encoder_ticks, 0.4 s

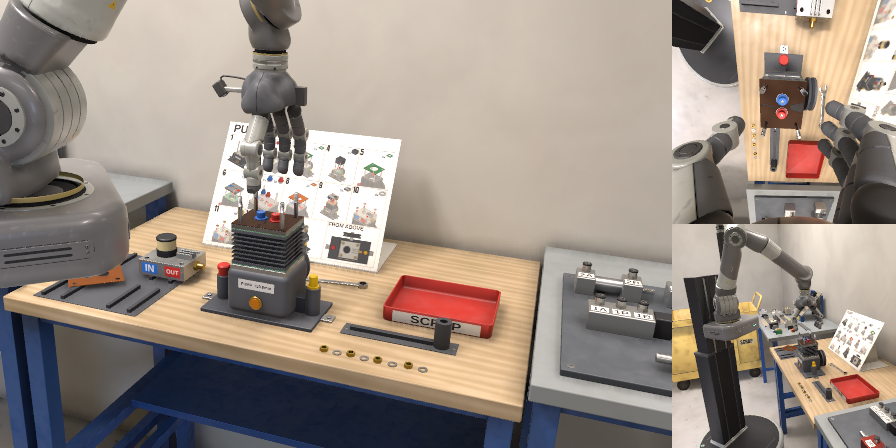R joints 28 29 67 121 -51 61 -4, 450 212 1048, 1 1 -100, 69 72 2, 105, tips 0 -66 176, 30 63 178, 0 63 178, -30 63 178. Torso joints 821. Base. Camera 46 -879 1354, 42 85 -33, 90 -43 4
2371,2382,2815,3420,1469,2738,2003,105,0,-66,176,30,63,178,0,63,178,-30,63,178,821,0,0,2048

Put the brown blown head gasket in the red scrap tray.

2356,2390,2799,3424,1458,2724,2020,106,0,-66,176,30,63,178,0,63,178,-30,63,178,822,0,0,2048
